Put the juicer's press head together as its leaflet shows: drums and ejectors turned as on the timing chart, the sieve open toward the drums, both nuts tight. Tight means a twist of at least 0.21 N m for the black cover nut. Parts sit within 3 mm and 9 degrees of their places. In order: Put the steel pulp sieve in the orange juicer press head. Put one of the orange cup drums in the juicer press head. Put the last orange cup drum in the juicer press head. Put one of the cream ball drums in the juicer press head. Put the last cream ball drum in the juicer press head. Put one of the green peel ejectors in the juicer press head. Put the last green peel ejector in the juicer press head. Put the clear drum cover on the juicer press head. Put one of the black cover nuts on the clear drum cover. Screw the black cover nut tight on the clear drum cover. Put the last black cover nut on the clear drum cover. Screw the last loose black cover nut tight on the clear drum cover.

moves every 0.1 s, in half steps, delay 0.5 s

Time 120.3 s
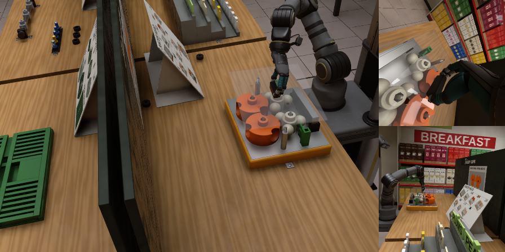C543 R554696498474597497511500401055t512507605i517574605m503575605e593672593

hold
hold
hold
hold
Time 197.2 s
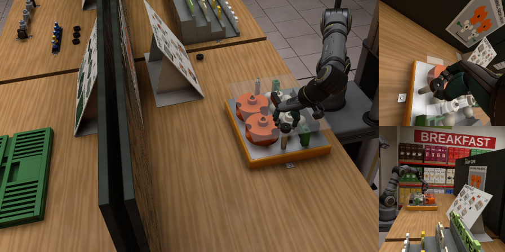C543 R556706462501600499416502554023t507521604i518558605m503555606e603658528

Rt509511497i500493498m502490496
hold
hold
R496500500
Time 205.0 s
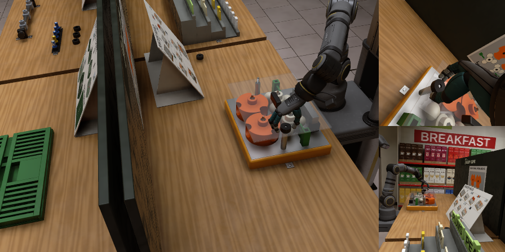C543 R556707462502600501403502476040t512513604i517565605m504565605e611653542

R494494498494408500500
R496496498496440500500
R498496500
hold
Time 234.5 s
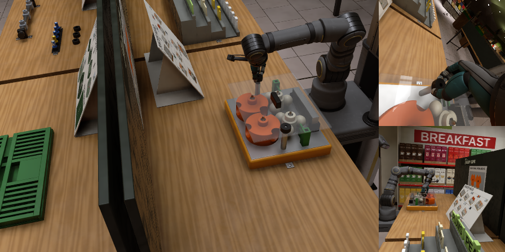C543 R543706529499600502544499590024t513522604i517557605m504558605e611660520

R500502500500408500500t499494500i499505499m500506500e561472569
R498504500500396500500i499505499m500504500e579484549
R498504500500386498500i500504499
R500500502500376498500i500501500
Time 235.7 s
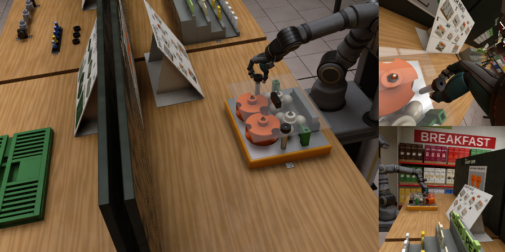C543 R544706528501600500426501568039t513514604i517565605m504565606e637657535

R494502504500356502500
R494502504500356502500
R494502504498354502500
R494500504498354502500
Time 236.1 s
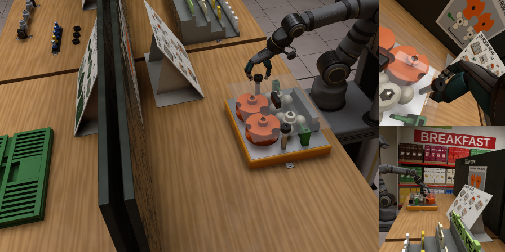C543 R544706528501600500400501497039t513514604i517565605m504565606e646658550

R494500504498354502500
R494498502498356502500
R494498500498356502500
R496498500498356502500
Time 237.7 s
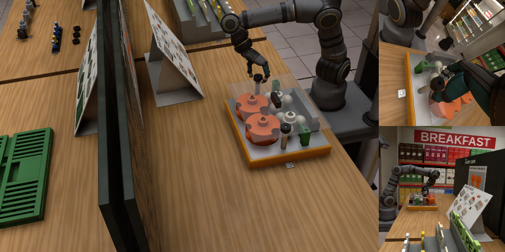C543 R543706529500600500579500438039t513514604i517565605m504565606e598655542

R500500502500532500500t500504500m500494500
R500500502500556500500t500504500i501500500m500494500
R500500502500580500500t500504500m500499499
R500500502500610500500t500500499i500499500m500498499
R500500502498632500500t501505499i500496499m500496498
R502500502498648500500t502510497i499492498m500493498
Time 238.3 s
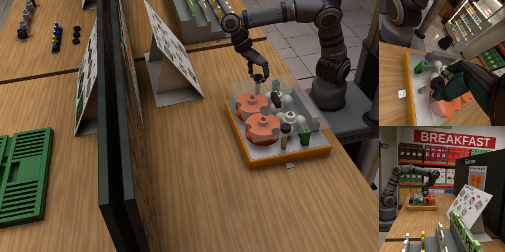C543 R543706529500600500576500435030t513518605i517562605m504559606e599655542

R502498502498654500500t502514497i499490498m500493498
R502496500498658502500
R502496500498658502500
R502496498498658504500
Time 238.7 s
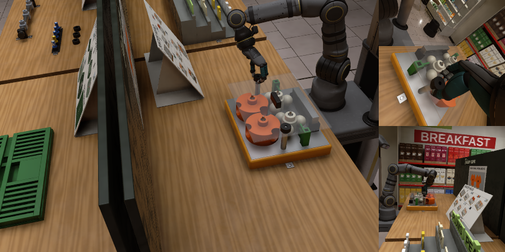C543 R543706529500600501548501412027t512521605i518561605m504558606e606653549

R500496498500658504500i500492498
R500496498500660504500
R500498496500660504500
R498498496500660504500
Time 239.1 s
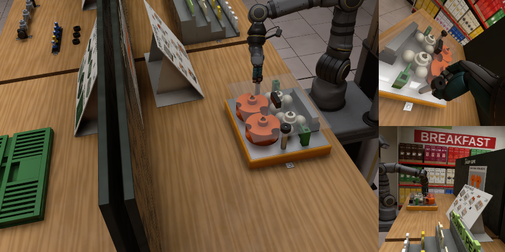C543 R544706529501600501470502404024t512522604i518560605m503557605e625653565

R498498496502660504500e496506372
R496498496502660502500
R496498496502660502500t505512497
R496498498502658502500e395482431
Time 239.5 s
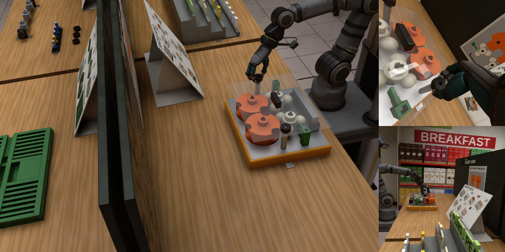C543 R544706529502600500409502459024t511522604i518559605m503557606e642657561

R496498498502656502500
R494496498502640502500e368480486
R494496498502622502500e382490490
R496494498500608502500e413512455
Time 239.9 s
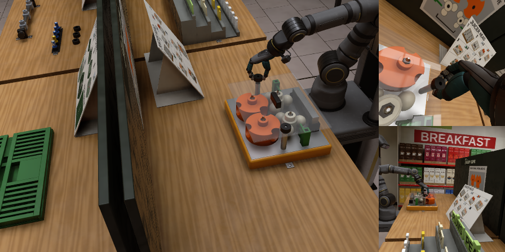C543 R544706529501600499409502541024t511522604i518560605m503557606e644658542

R496494500500600500500
R496496500500596498500
R494498500500576498500
hold
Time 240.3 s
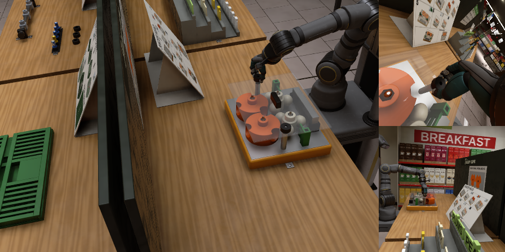C543 R544706528500600500469501595024t512522604i518559605m503557606e627655533

hold
hold
hold
hold
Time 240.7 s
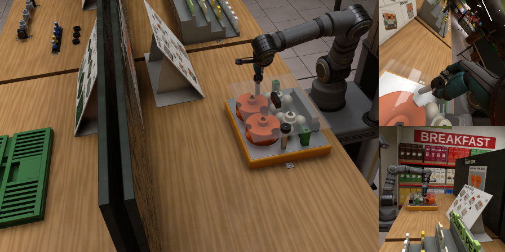C543 R544706528499600500524500597024t513522604i518560605m503557606e615658525

R498500502
hold
hold
hold
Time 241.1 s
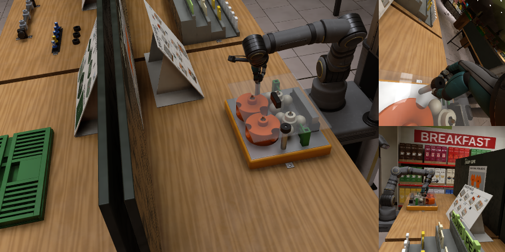C543 R544706528500600500543500590024t513522604i518560605m503557606e611660520

hold
R498500502
hold
hold
hold
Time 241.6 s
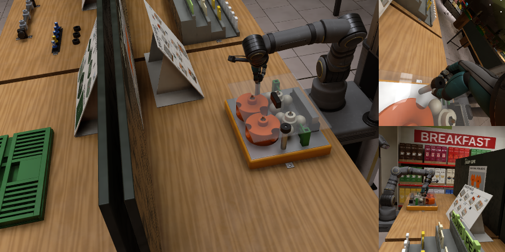C543 R544706528500600500544500590024t513522604i518560605m503557606e611660520

R496498500500498500500t502507498i499495499m500496499
R496496500498494500500t500501500i500499500m500499500
R494496500498486500500t500499500i500501500m500501500
R496496500498474498500t500498500i500501500m500501500
R498496500500450500500t500498500i500502500m500502500
R498496502500424500500t500497500i500502500m500502500
R498500502500402500500t500494500i500505500m501507499e569474561
R500502502500388498500t500494500e589486547
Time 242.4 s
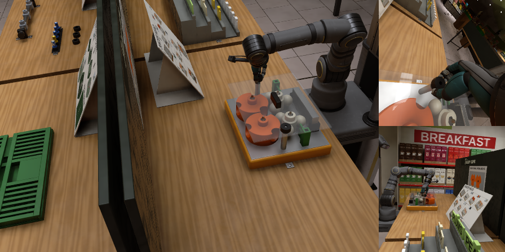C543 R544706528499600500543500590025t513522604i518561605m503557606e612660520

R500502500502376498500i500502500m501504499
R502500500502366500500i500499500
R502498502500360500500m500499500
R502496502500358500500
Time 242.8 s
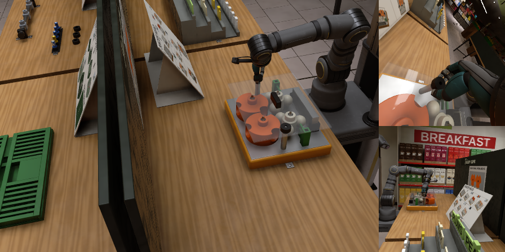C543 R544706528499600500522500597030t513520604i518563605m502561606e616658525

R500496504500356500500
R500498504500356502500
R498498504500356502500
R498498504500356502500
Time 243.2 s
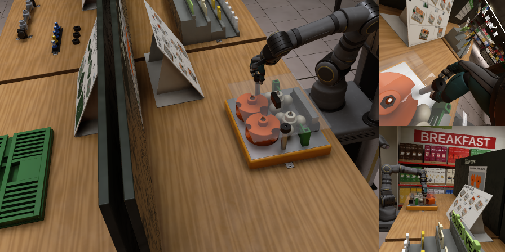C543 R544706528500600500460500592040t512514604i518566605m504566605e630656531

R496500504500356502500
R496502506500356502500
R494502506498356502500
R494502504498356502500
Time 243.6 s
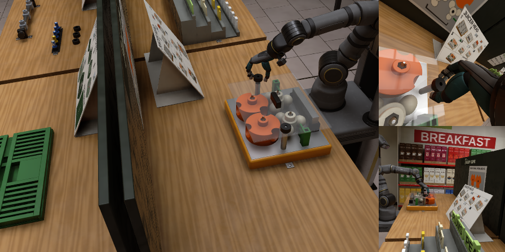C543 R544706528501600500408501538039t513514604i518565605m503565605e644658542

R494502504498354502500
R494500502498354502500
R494500502500354502500
R494498502498356502500
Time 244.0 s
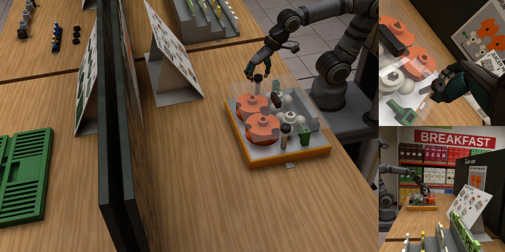C543 R544706528501600500407501463039t513514604i518565605m503565605e643657560

R494498500498356502500
R496498500498356502500
R496500498498368500500
R498500498500384498500
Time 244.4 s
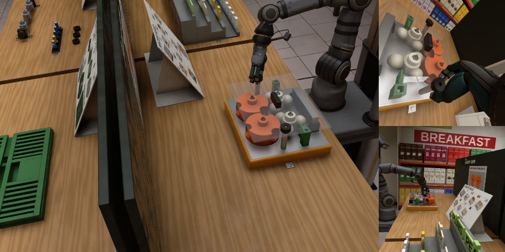C543 R544706529501600500460501409039t513514604i518565605m503565605e628654567

R498502500500418498500
R498500502500452498500
R500500502
R500500502
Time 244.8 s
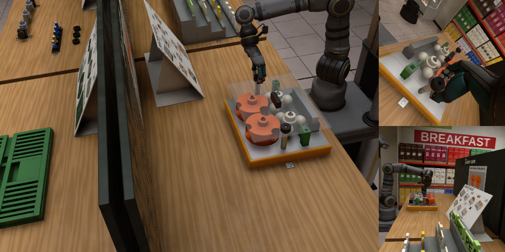C543 R543706529499600500535501406039t513514604i518565605m503565605e609652552

hold
hold
R498500500500502500500t500501500i500499500m500499500
R498500500500508500500t500505500i500495500m500495500
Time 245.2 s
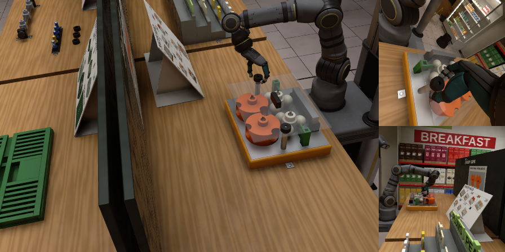C543 R543706528499600500577500436039t513514604i518565605m503565605e599655541

R500500502500518500500
R500500502500534500500i500495500m500495500
R500500502500556500500t500504500i500495500m500495500
R500498502500580500500t500504500i500499500m500495500
R500498502500608500500m500495500
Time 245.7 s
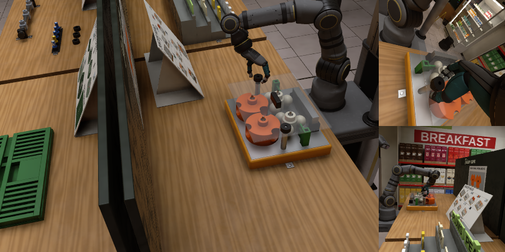C543 R543706529500600500579500438039t513514604i518565605m503565605e598656541

R500500502498632500500t501500500i499497500m500499500
R502500502498648500500t501505499i499493499m500499499
R502498502498654500500t501510498i499490498m500497498
R502498500498658502500t502513497i500490497m500495498
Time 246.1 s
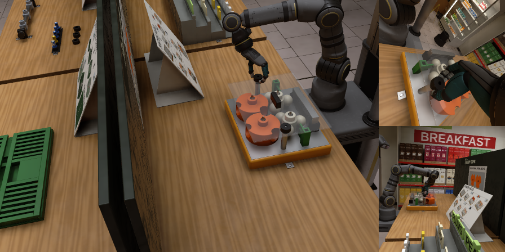C543 R543706529500600500568500427028t513519604i518561606m503559605e601655543

R502496500498658502500
R502496500498658504500t503513497i500490498m500494499
R500496498500658504500i499490498
R500496498500658504500
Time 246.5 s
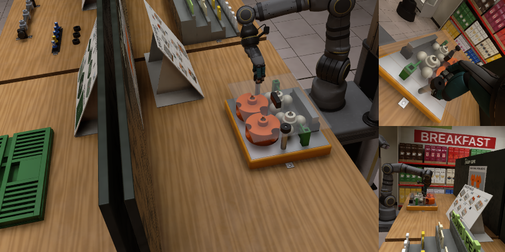C543 R543706529500600501512501401026t512520604i518559606m503558606e615652558

R500496496500658504500
R498498496502658504500
R498498496502660502500
R496498496502660502500
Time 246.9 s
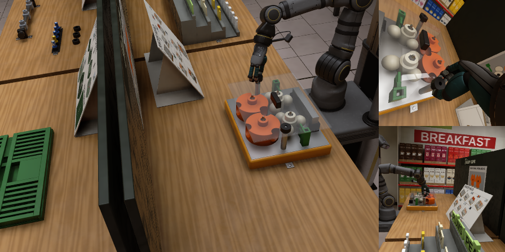C543 R544706529502600500434502425024t511521604i518558605m503557605e634656567

R496498496502660502500
R496498496502660502500t505513496m501494497e391478439
R496498496502654502500
R496496496502628502500
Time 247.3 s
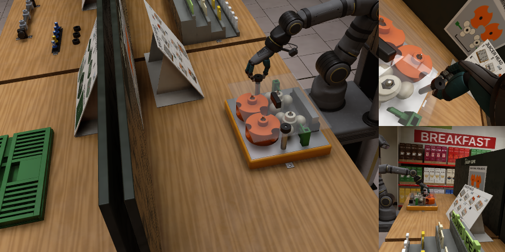C543 R544706529501600499400501500024t511522604i518559606m503557606e645658553

R496496498502598500500
R496494498500572500500
R496494498498560500500t506512497e366498612
R494494500498556502500
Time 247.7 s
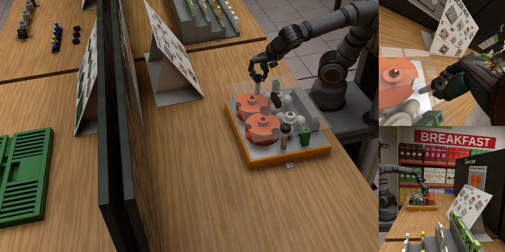C543 R544706528501600499434501575024t510522604i518559606m503557606e636656538

R494496500500556502500
R494496500502562500500
R494498500500568498500e436520505
R494496500500558498500e462512487
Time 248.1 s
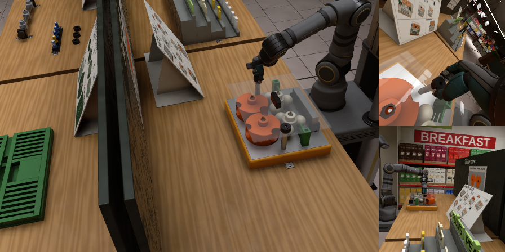C543 R544707528501600501489500599023t511522604i518559606m503558605e617652541

R494496500500538498500
hold
hold
Rt504511498i499487497
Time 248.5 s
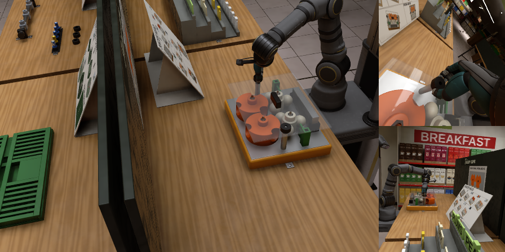C543 R544706528499600500519501598024t512522604i518560606m503558605e600654554

hold
R498500500
hold
hold
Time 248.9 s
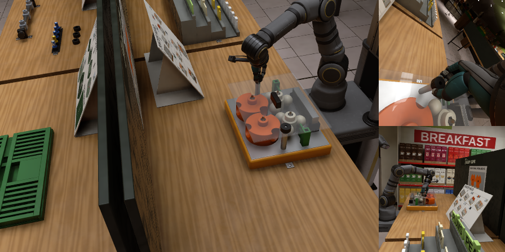C543 R544706528500600500543500590024t512523604i518560606m503558605e595656552

hold
hold
R498500500500500500500
hold
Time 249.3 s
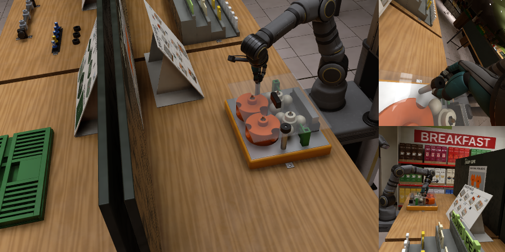C543 R544706528500600500544500590024t512522604i518560606m503558605e595656552

hold
hold
R494498500500496498500t501507498i500493498m500496499
R494496500500492498500t500501500i500499500m500499500
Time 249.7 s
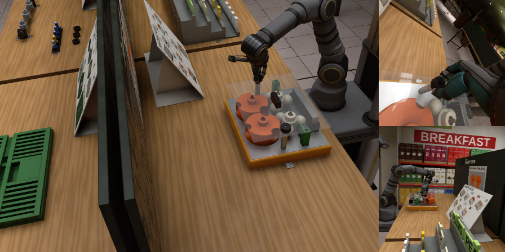C543 R544706528500600500544500590024t513522604i518560606m503557605e596655552

R494494500500484498500t500499500i500501500m500501500e512496490
R494496500500474500500t500498500i500501500m500501500
R496496502498450500500t500498500i500501500m500501499
R498498502498424500500t500497500i500502500m500501499
